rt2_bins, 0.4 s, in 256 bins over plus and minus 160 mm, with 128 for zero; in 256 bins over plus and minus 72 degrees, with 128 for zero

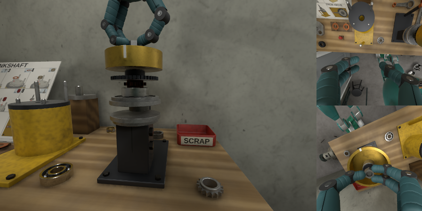R 459 12 241, 1 0 -100, 50 86 1, 11, tips 0 -16 129, 12 13 131, -12 11 131. L 422 251 312, 0 0 -100, -20 -98 0, 45, tips 0 32 145, 12 -31 146, -12 -31 146. Base. Head -5 8. Camera 188 -8 171, 99 -9 -14, -9 -100 0

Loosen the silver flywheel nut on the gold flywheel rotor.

0 127 128 128 128 129 123 226 128 122 130 128 134 131 128 134 130 128 128 128 128 128 128 163 128 128 128 128 128 128 128 128 128 128 128 128 128 128
